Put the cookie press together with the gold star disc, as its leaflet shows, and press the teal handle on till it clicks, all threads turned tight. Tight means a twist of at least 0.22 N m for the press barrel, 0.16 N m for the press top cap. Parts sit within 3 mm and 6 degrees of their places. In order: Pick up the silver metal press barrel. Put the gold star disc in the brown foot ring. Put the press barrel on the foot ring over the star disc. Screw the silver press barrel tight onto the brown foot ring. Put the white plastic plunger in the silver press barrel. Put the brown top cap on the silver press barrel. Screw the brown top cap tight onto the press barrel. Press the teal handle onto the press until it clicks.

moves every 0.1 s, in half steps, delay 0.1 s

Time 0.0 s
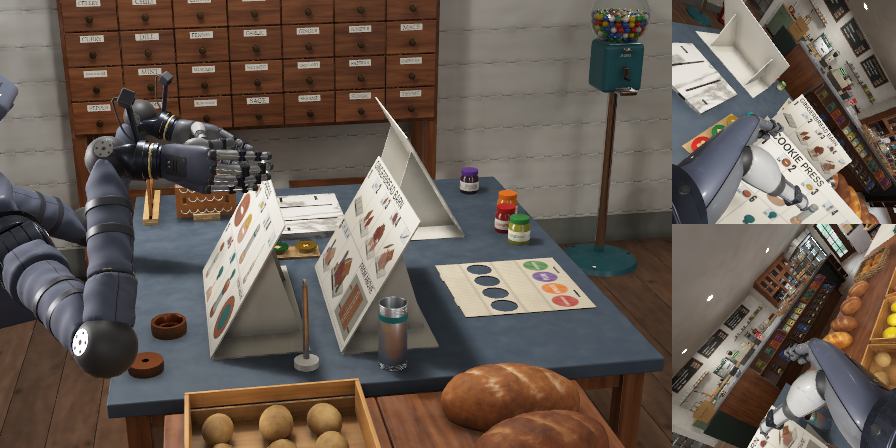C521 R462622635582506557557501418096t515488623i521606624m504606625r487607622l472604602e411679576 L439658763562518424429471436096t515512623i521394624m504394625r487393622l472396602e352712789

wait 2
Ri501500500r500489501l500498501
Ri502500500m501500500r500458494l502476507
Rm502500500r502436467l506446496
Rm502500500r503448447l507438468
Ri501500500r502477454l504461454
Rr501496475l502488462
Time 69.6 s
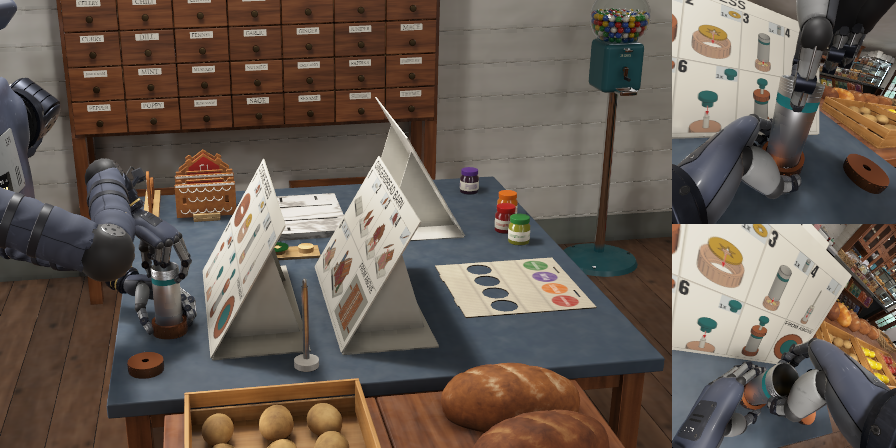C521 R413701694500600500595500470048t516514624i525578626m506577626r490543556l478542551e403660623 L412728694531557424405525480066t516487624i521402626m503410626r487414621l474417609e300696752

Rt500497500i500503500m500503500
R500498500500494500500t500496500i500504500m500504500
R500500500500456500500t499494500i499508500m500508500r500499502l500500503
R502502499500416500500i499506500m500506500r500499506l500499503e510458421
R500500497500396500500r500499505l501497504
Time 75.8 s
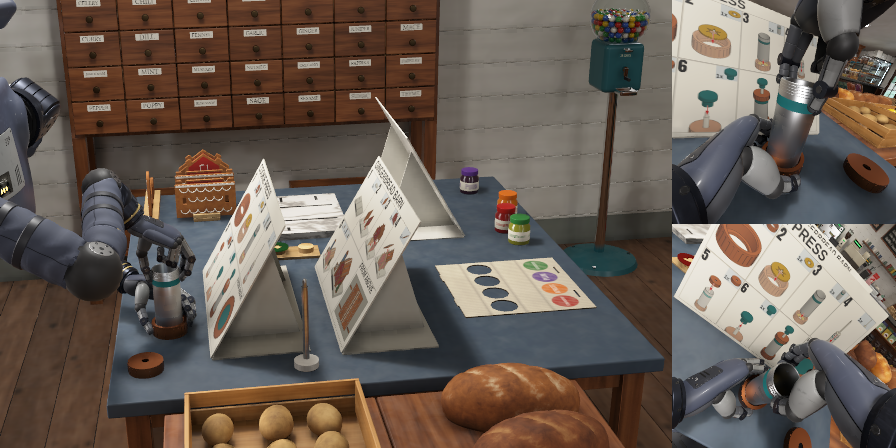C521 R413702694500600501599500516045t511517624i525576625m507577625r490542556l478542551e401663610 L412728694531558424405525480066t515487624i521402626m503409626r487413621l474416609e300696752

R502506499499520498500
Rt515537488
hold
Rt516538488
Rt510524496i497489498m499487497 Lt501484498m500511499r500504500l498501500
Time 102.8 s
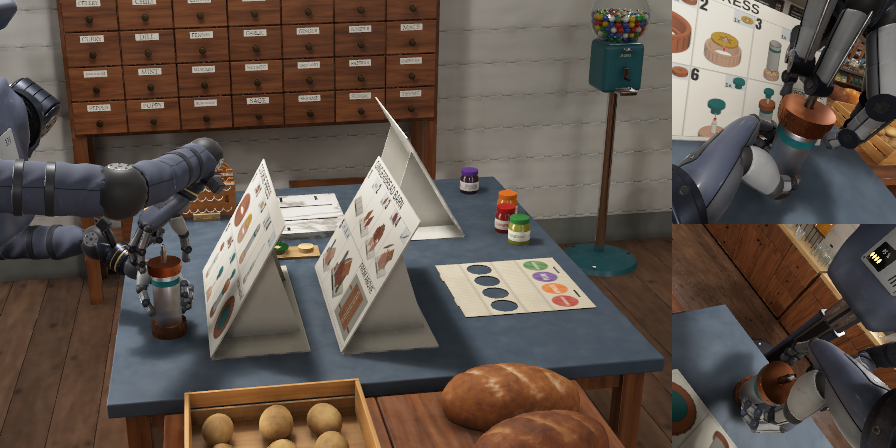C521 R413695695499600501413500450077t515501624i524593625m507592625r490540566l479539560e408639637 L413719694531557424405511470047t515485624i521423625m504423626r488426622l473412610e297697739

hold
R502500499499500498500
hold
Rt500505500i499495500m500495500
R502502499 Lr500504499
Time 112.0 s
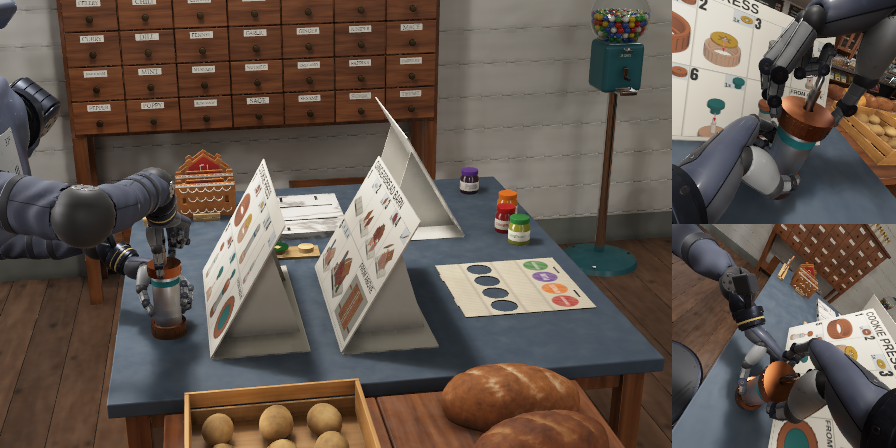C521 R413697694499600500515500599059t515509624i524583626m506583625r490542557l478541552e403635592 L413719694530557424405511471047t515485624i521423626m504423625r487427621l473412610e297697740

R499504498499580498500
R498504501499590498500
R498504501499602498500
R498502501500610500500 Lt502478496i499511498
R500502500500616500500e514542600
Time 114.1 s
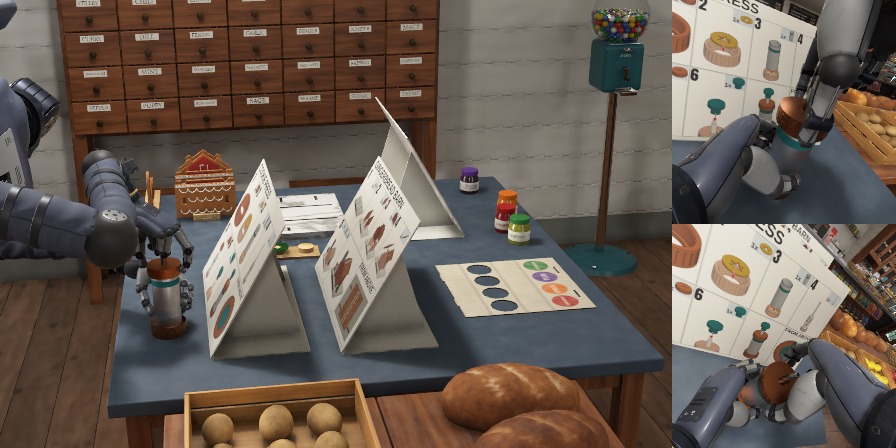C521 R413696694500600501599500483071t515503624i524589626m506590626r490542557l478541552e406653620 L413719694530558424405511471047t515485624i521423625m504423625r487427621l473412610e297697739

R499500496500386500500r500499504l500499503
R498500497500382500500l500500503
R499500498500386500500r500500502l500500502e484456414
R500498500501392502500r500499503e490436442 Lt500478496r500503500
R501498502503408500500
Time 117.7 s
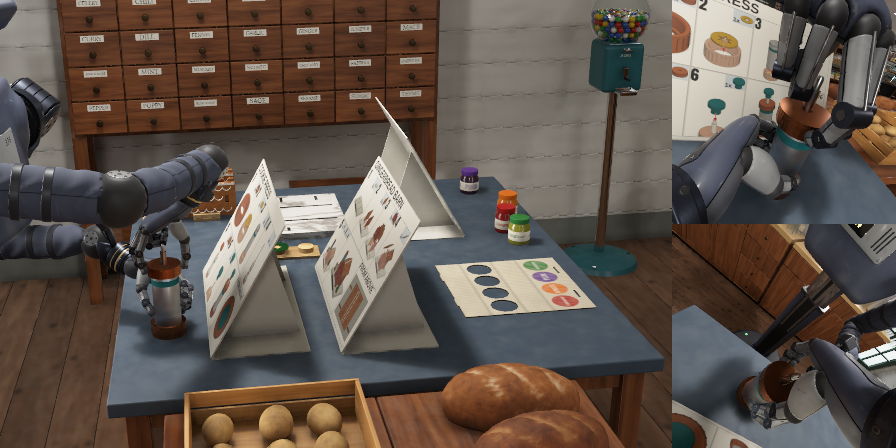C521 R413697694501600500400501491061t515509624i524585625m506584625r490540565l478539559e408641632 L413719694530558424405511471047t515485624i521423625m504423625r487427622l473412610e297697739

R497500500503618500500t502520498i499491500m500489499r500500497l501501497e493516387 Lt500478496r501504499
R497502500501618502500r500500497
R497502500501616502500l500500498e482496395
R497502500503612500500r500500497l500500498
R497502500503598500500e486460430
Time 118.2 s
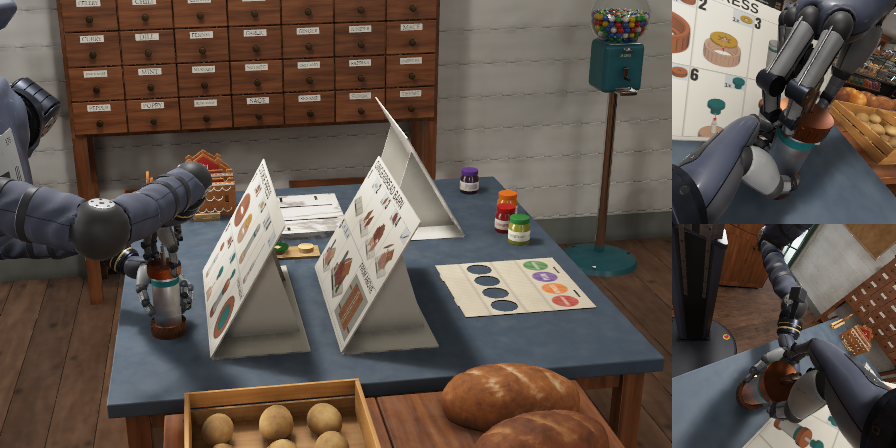C521 R413697694500600499444501583059t515510625i524584626m506584625r491540561l479540555e406643604 L413719694530558424405511471047t515485624i521423625m504423625r488427622l473412610e297697739

R497502500503582500500i499491499r500501497l500501498
R498502501501574502500
R497502500500572500500e494482479
R497502500500572500500t503520497r499501498l500501498e491532485
R497502500500572500500e489560493
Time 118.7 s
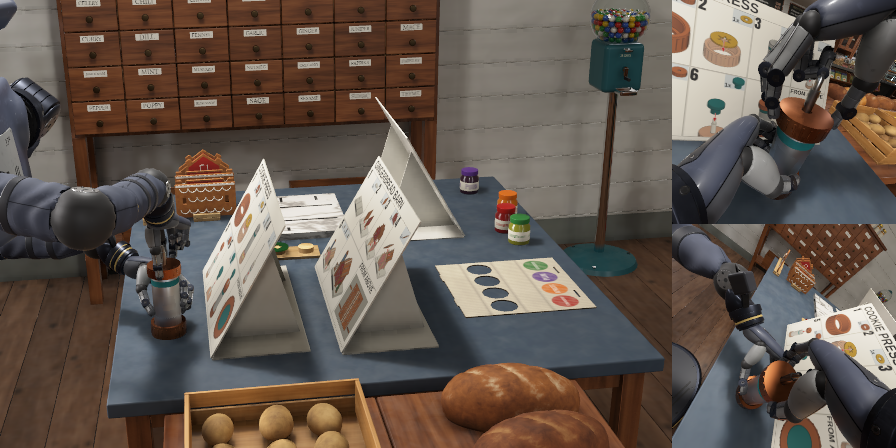C521 R413697694500600500514500599059t514510624i524584625m506584626r491541558l479541552e404634592 L413719694530558424405511471047t515485624i521424625m504423625r488427622l473412610e297697739

R498502501502580499500
R498502501502590499500t504520498r500502499
R498500501500600500500
R500500503500610500500e514542580
R500502503499616498500
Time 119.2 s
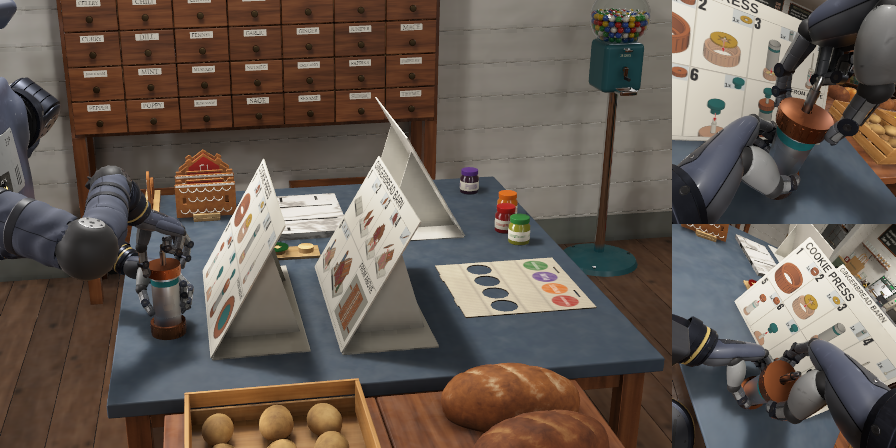C521 R413697694499600501582500558059t516510624i524584625m506584626r490543556l478542551e403648596 L413719694530558424405511471047t515485624i521424625m504423625r488427622l473412610e297696739

R500500503499616498500e510536614
R498500501497606500500e509512607
R498500501497566500500
hold
R499500498500504500500
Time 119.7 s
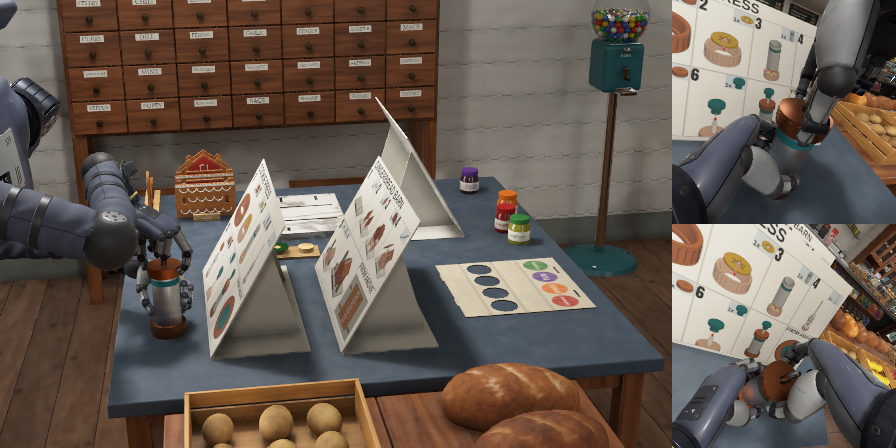C521 R413698694500600500598500480059t516510624i524584625m506584626r490543556l478542551e405654620 L413719694530558424405511471047t515485624i521424625m504423625r488427622l473412610e297697739

hold
Rt501520498
hold
Rt500519498i499491500m500490498
R498498501t500509499i500496500m500495499
R498496501t501500500i500501500m500500501
Rt500498500i500501500m500501500
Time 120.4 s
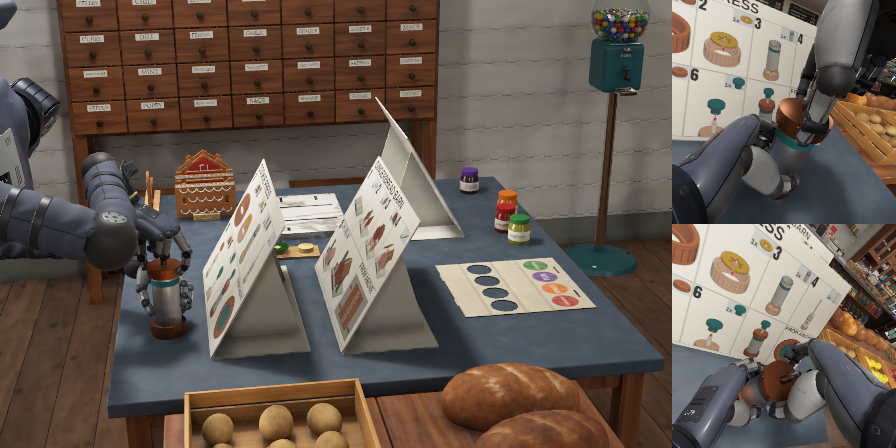C521 R413697694500600501598500480059t516510624i524585625m506584626r490543556l478542551e405654621 L413719694530558424405511471047t514485624i521424625m504423625r488427622l473412610e297697739

R500496500t500497500i500502500m500502500
R500496500t500496500i500503500m500503499
Rt500492500i500508500m500507500r500498502l500499502
R500500500500470500500t500494500i500506500m500506500r500499504l500499503
R500500500500424500500t499496500i500503500m500504500r500498507l501497504e506462429
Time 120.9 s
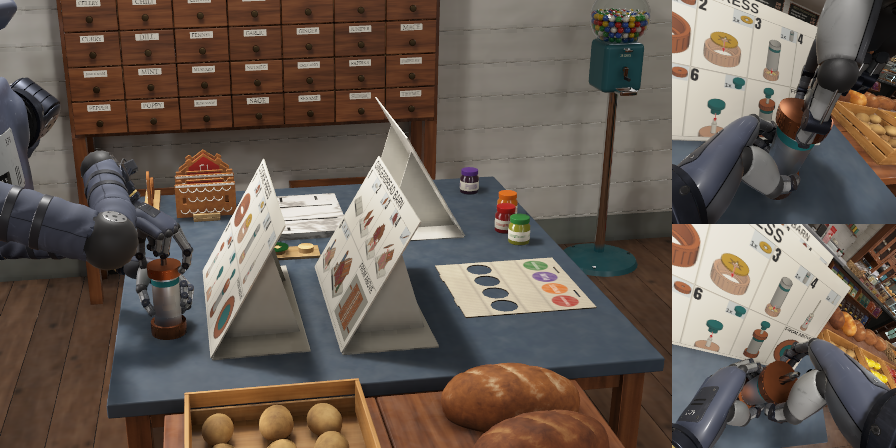C521 R413697694500600501598500480069t516505624i524590626m506589626r490543556l478542551e405654621 L413719694530558424405511471047t515485624i521423625m504423625r488427622l473412610e297697739

R500500497499394498500l501498505
R499500496500384500500r500499503l500500504
R499500498500386500500r500500502l500500503e485456403
R500500500500390500500r500500502
R500500500501400502500l500500502e492440451 Lt501478496i500511498r499503499
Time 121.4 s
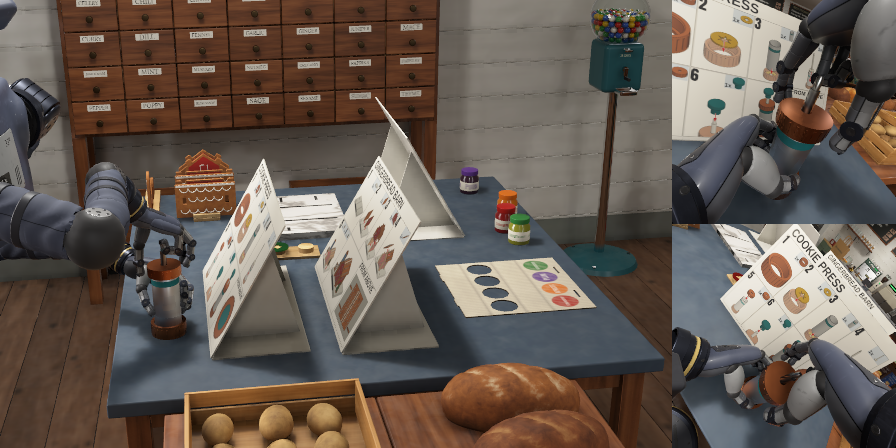C521 R412697694500600499578501562077t515501624i524593625m506593626r490541563l478540557e405644599 L413719694530558424405511471047t515485624i521423625m504423625r488427622l473412610e297697739

R500500497501414502500r500500502l500500502
R503498498503424500500
R503498500503428500500
R503498500503430500500r500499501
R503500500501430502500e501540512
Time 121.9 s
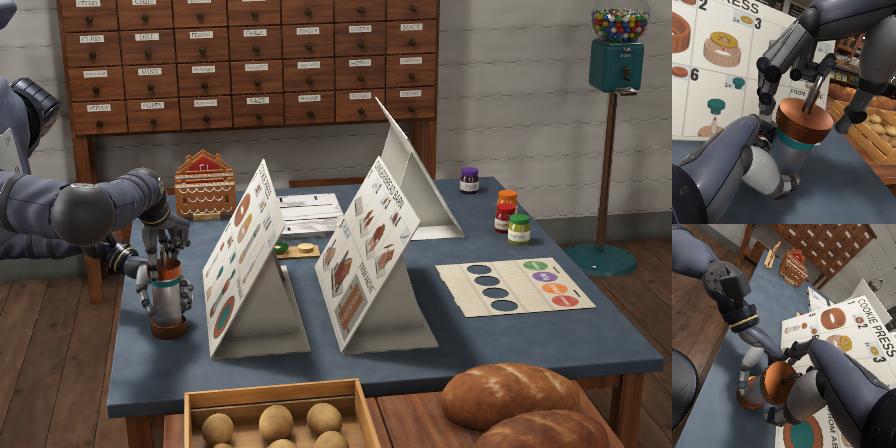C521 R412697694500600500511500599077t515501624i524593625m506593626r490541565l478539560e404632593 L413719694530558424405511471047t515485624i521423625m504423625r487427621l473412610e297697739

R501500502500428500500e499578521
R500500500500414500500e502582544
R500500500500398500500
R500500500500386500500
R501500502499382498500
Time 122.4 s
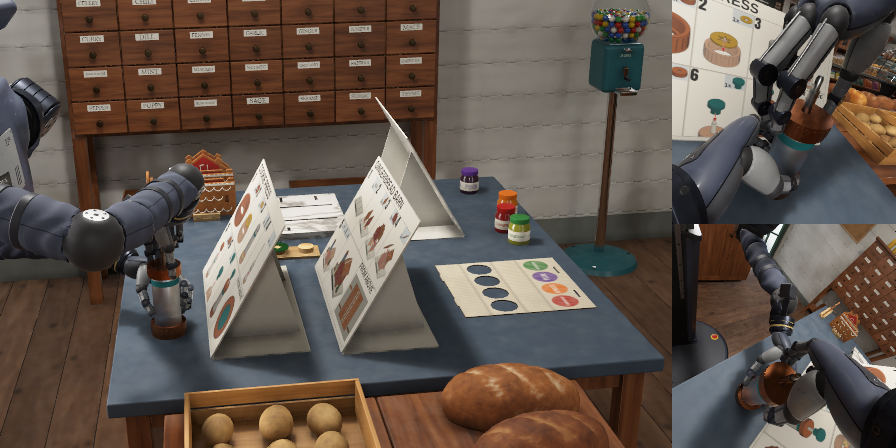C521 R413697694500600501440499580077t515501624i524593625m506593626r490540566l478539560e405646602 L413719694530558424405511471047t515485624i521423625m504423625r487427621l473412610e297697739

R501500502499382498500e517474613
R500500500497382500500
R502500499496382498500e501470606
R502500499498384497500
R502500499498418497500e497474561
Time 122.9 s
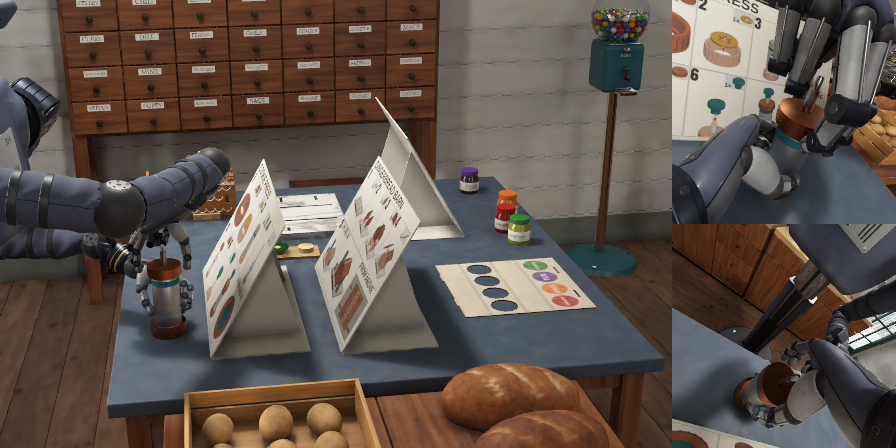C521 R412697694499600501403499475077t515501624i524593625m506593626r490540566l478539560e408641634 L413719694530558424405511471047t515485624i521423625m504423625r487427621l473412610e297696739

R502500499496462498500
hold
hold
hold
hold
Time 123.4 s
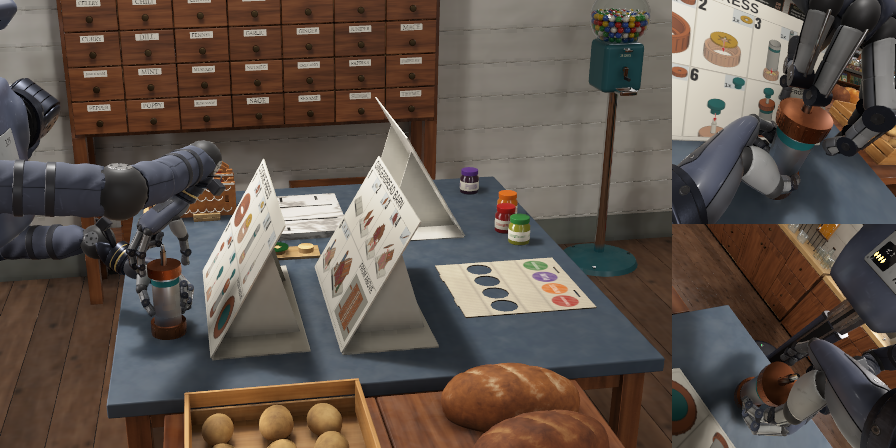C521 R412697694499600500414499450077t515501624i524593625m506593626r490540566l478539560e407639638 L413719694530558424405511471047t515485624i521423625m504423625r487427621l473412610e297697739

R502500499t500505500i500495500m500495500 Lt501474495i500513498m501509497r501503500
R502502499 Lt502464490i500518496m501512496r501505499
Rt500505500m500495500 Lt502463490i500519496
R502502499t500505500i500495500m500495500 Lt502462489i499520496m500513496
Rt500505500m500495500
Rt500505500i500495500m500495500
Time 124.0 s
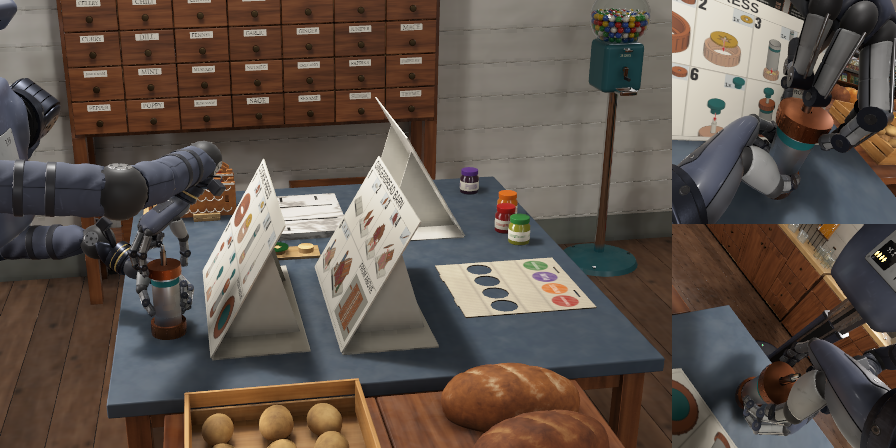C521 R413697694500600500413500450066t515506624i524587625m506587626r490540566l478539560e407639638 L413719694530558424405511471046t515485624i521424625m504423625r487427621l473412610e297697739

Rt500499500i500495500m500499500
Rt500506500i500497500m500497499
Rt501522498i499491499m500490498r500500498l501500498
R500502500502508499500t502536493i499485498m500484496r500500497
R500502500502546499500t503539492i498482498m500482496l501500497
R500502500500590500500t504539491i498480498m500480496r500500497
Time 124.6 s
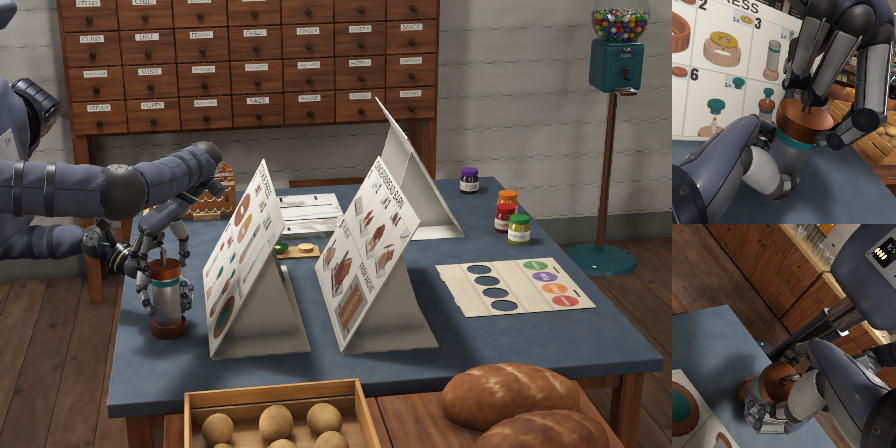C521 R413697694501600500407501462058t514510624i524583625m506583625r490540564l479539558e408640635 L413719694530558424405511471046t515485624i520424625m504423625r487427621l473412610e297697739

R500504500501610502500t504539491i498480497m499480495r500500497l501500497e503524412
R499504498503614500500r500500497
R499504498502616499500r500500497l500500498e494516391
R500504500501616502500r500500497l500500498
R500504500501616502500e482502395
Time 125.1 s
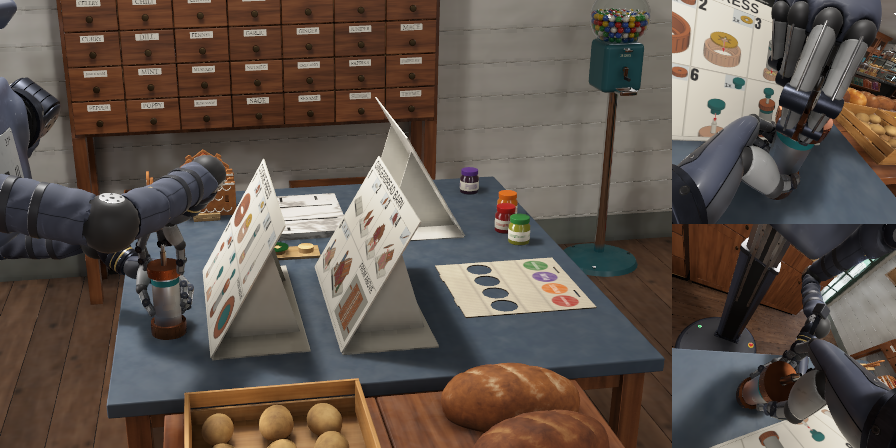C521 R413697694500600499414501551058t515510624i524583625m506583625r491540560l479539554e408645616 L413719694530558424405511471046t515485624i520424625m504423625r487427621l473412610e297697739

R500504500502612499500r500501498l500501498
R500504500502600499500e485468425
R500504500503586500500
R500504500503578500500m500481496r499501499l500501499e494454466
R500504500502574499500e498452481
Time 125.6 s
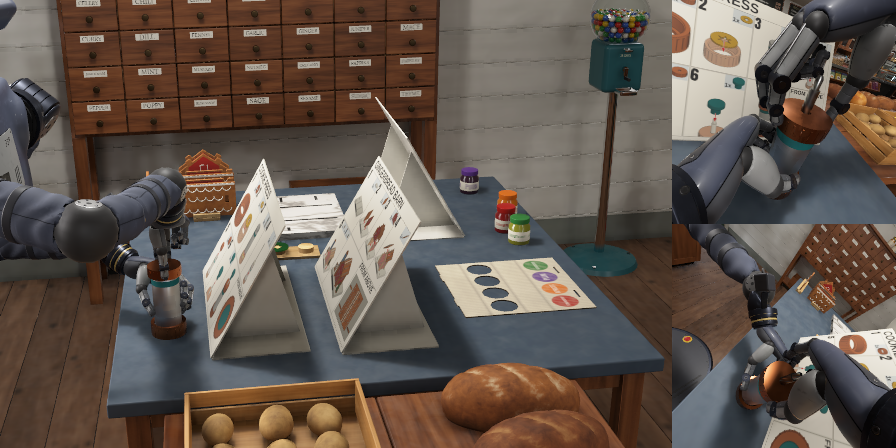C521 R413697694500600500495500600058t515510624i524583625m506583625r490541558l479541552e404637593 L413719694530558424405511471046t515484624i520424625m504423625r487427621l473412610e297697739

R499504498500570500500
R499506498500568500500r500501499l500501499
R499506498500576500500
R500504500500588500500
R500504500499594498500r500502499
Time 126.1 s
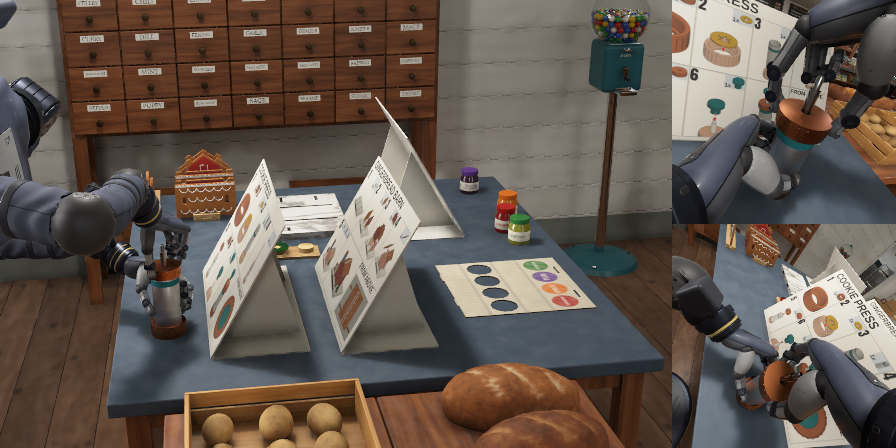C521 R413698694499600500553500585058t515510624i524583625m506583625r490542556l478542551e404636593 L413719694530558424405511471046t515485624i520424625m504423625r487427621l473412610e297696739

R500504500500592497500
R500504500500584497500e512534564
R500504500499570498500
R500504500497558500500
R500504500497550500500
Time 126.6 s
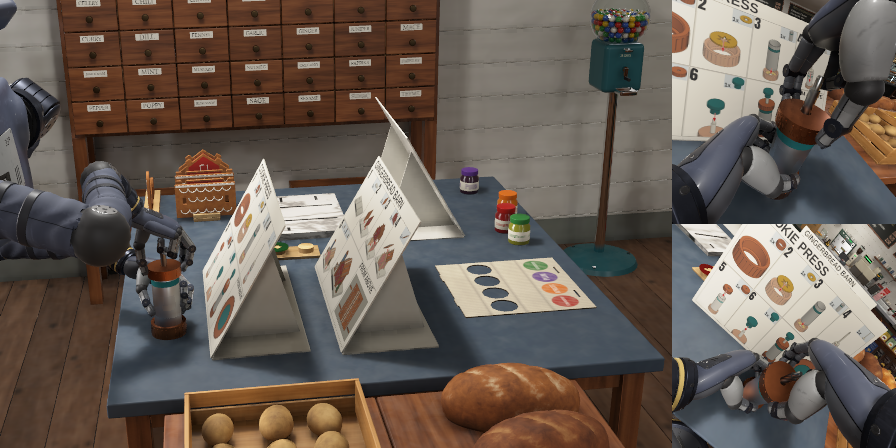C521 R413698694499600501597500523058t512510624i525583625m506584625r490543556l478542551e406648609 L413719694530558424405511471046t515485624i521424625m504423625r487427621l473412610e297697739

R500504500499538498500t508539490m499479495
R499504498499520498500
Rt511539490
hold
hold
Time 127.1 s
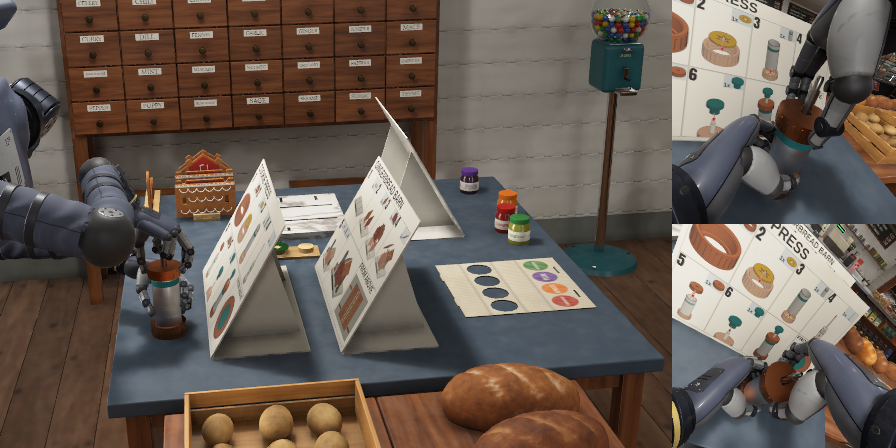C521 R413698694500600501600500506058t511510624i525583625m507584625r490543556l478542551e406650613 L413719694529558424405511471046t514484624i521424626m504423625r487427621l473412610e297697740

R500504500498512501500e503496513
R500504500498520501500t511539491i497480497
hold
R500504497499508498500t513539490
R500504497 L501500502
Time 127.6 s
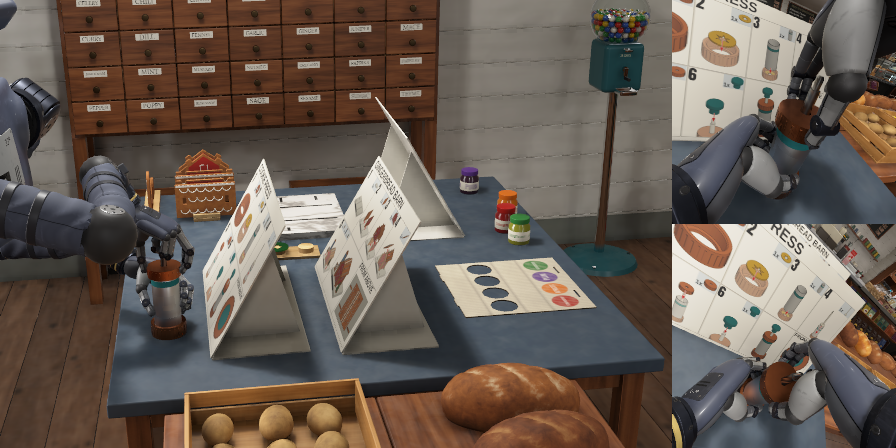C521 R413698694500600501600500499058t512510624i525582625m507584625r490543556l478542551e406650616 L413719694529558424405511472046t514484624i521424626m504423625r487426621l473412610e298697740

R500504497498504501500
hold
Rt513540490i496480497
Rt510530495i497485498m499484497 Lt503471494i500515497m500510498r500504499
R500504500499506498500t504511500i499495500m500494500 Lt501490499i500505499m500504499r500501500l500499500
Rt500499500i500501500m500501500 Lt500501500i500499500m500499500r500499500
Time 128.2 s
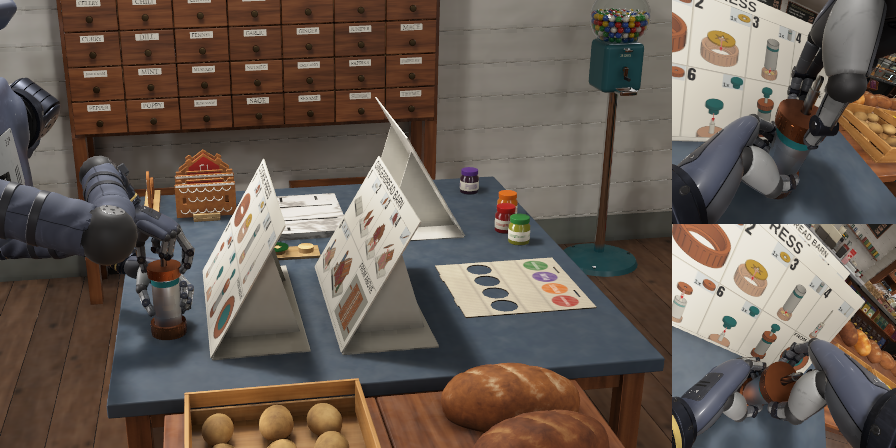C521 R413698694500600501600500499058t513510624i525582625m507584625r490543556l478542551e406650616 L413719694529558424405510472046t513484624i521424626m504423625r487426621l473412610e298697740

R499504498498506501500t500498500i500502500m500502500 Lt500502500i499498500m500498500r500498500l500498499e497498502
R499502498t500497500i500504500m500503500 Lt500503500i499497500m500497500r500496500l500497499
Rt500497500i500504500m500504500 Lt500503500i500496500m500496500r500495500l500496499e500498513
Rt501489500i499512500m499512500r500498504l500498504 Lt500510500i500489500m500489500r500487500l500490496
Rt502489500i499511500m499512500l500499503 Lt501518500i500482500m500482500r500481501l500488494e502500516
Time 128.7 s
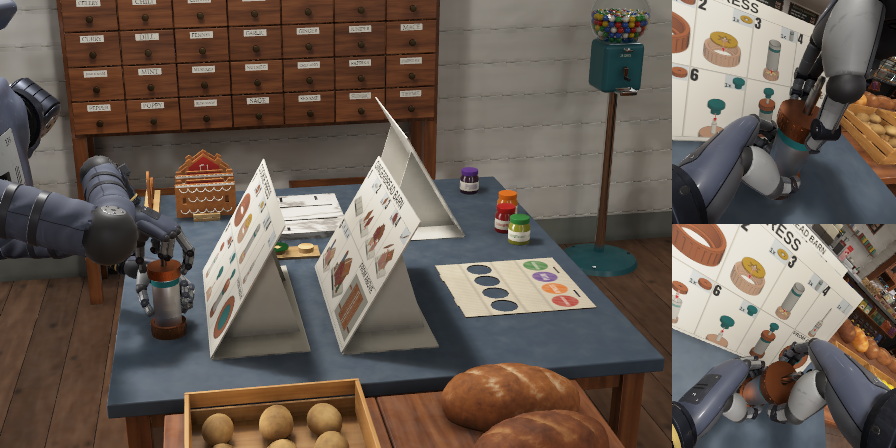C521 R413698694500600500600500495067t512506624i525587625m507588626r490543556l478542551e406650617 L413719694530558424405511471055t514489624i521419626m504418626r487422621l472408608e298697742

Rt502492500i499507500m499507500r500498507l501498506 L500498500t501515500r500482500
Rt502498500m500500499l500500503 Li500491499e503500518
R500496500502500499500t501501500r500500502l500500503 L500498503t501501499
R499488496509498498500m500499500r500500502l500500502 L495500514t500499500l499499499e502494539
R497480487520496497500r500500502 L491498530t500499500l499500500e501486563
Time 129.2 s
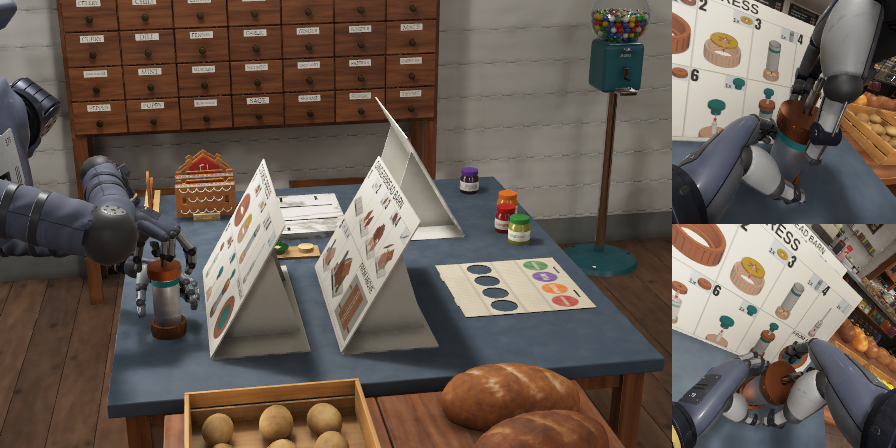C521 R413698694500600501600500495085t515496624i524596625m506596625r490541563l478540557e406650616 L413718694530558424405511471088t515505624i521402625m504402626r487402622l473399604e298697745

R496478465544496494500 L484496545l500501501e495474582
R493482445564496491500r500500502l501500501 L481494558l500501500
R489498430577498488500 L481494558
R488516426581498487500r500499501l500499501 L480494553
R489542440577498488500l500499501 L484494545l500502501
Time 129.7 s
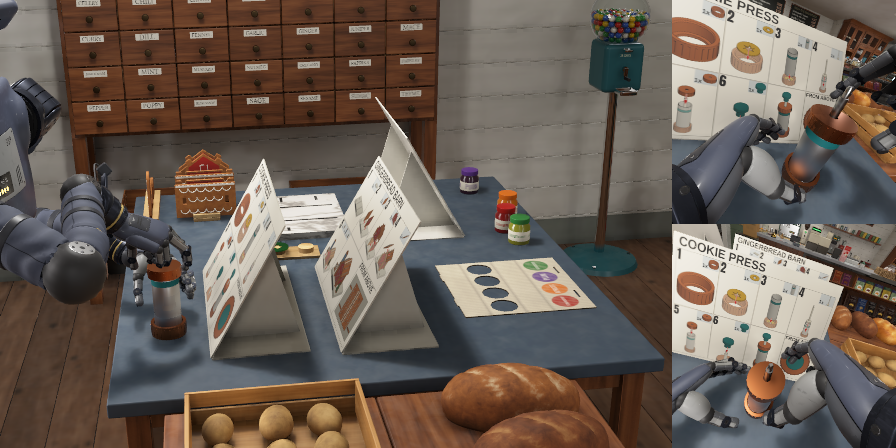C521 R412694684507587550600494496084t515497624i524596625m506596625r490541565l479540559e387662576 L409717708530558424405511471088t515505624i521402625m504402626r487402622l473402605e296687768

R492568461567498488500e343570402 L488496537
R493574485545498493500 L496500524
R494560502523498497500
R501534507512500499500 L501502502
R502514503504500499500 L500500500
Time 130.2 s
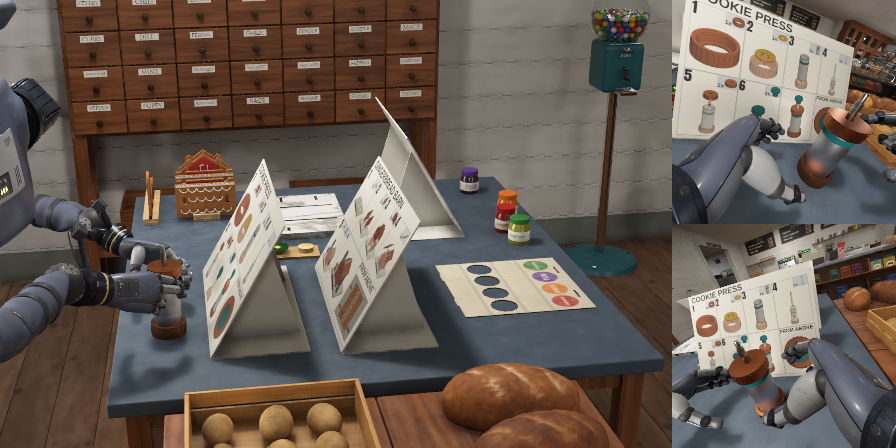C521 R410706679511559580599489494084t515497624i524596625m506596625r490540566l479539560e363674564 L407717714530558424405511471088t515505624i521402625m504402626r487402622l473404606e296683774

hold
hold
hold
Lt500501500i500499500
Lt500502500i501497500m501498500r500511500l500503501
Lt500505500i502495500m501496500r501536491l502525503
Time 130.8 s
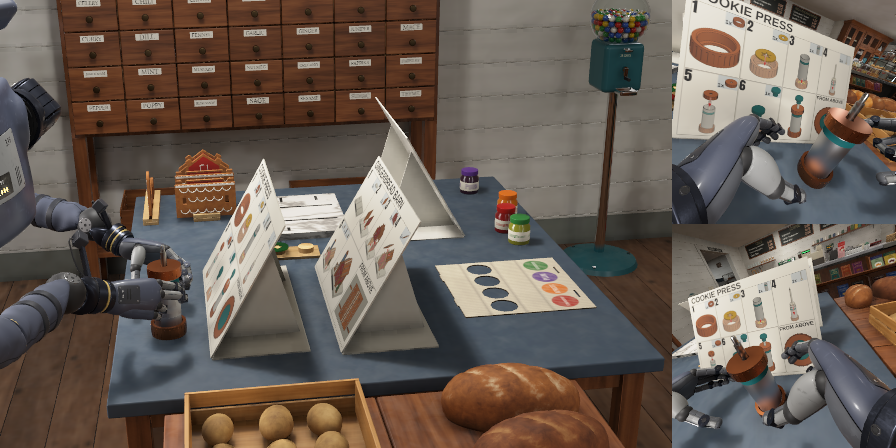C521 R410708679511557581599489494084t515497624i524596625m506596625r490540566l479539560e361675564 L407717714530558424405511471090t515506624i521400625m504401626r487404622l473404606e296683774

Lt500506499i502495500m502493500r502556463l506551489
Lt500505499i502496499r502544452l506554462
Lr502521456l504532455
Lr501504478l500507467
Lr501501492l500498486
